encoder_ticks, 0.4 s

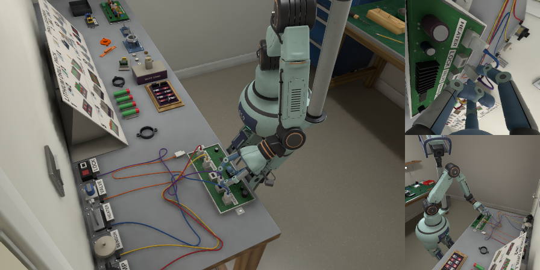R joints -63 31 126 83 -57 -26, 350 323 67, 80 -12 -59, 58 -6 81, 26, tips 0 29 102, 17 6 149, -15 6 148. Torso joints 261. Base. Camera 696 819 901, -32 -61 -73, -90 43 3
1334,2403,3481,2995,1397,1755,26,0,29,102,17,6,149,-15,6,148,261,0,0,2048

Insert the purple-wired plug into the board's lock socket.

1337,2406,3481,2989,1402,1764,12,0,28,102,6,4,144,-4,4,144,261,0,0,2048
